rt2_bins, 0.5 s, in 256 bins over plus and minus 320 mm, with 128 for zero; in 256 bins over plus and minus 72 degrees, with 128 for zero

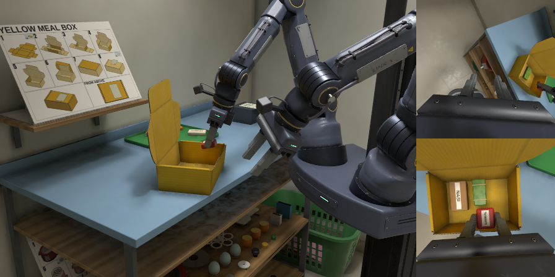R 426 -217 935, 27 -16 -95, -48 -88 1, 39. L 456 175 1015, 42 -38 -82, 0 -91 42, 40. Base. Camera 815 947 1346, -30 -90 -31, -95 31 1

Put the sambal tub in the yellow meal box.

0 132 134 99 128 128 127 172 128 128 128 128 128 128 163 128 128 128
